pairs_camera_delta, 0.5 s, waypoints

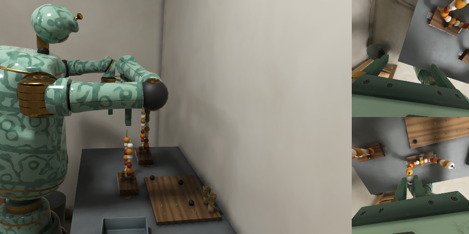R -185 18 1230, -5 97 25, 23 25 -94, 19. L -326 -38 1533, -6 97 25, 36 25 -90, 110. Base. Camera 583, 6 -97 -25

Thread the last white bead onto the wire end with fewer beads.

R: position x=-6 y=+9 z=+6 rotation rx=+0.3 ry=+0.0 rz=+0.2 grip=-19 | L: position x=+1 y=+0 z=+0 | base forward=+0 left=+0 turn_left=+0.0
